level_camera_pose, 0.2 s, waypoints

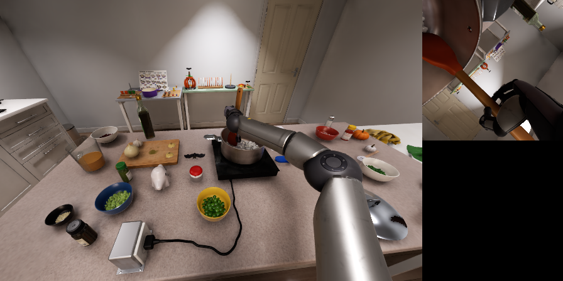R 128 285 637, 65 18 74, -75 0 66, 7, tips 16 25 90, 15 52 91, 5 38 53, -8 37 47. Base. Head -6 35. Camera 1464, 0 58 81, 100 0 0
R532571409565518574425500566007t500500500i500500500m500500500r500500500 B500500500 E500500

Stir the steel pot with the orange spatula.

R532571398565518574425500566000t503523487i506477482
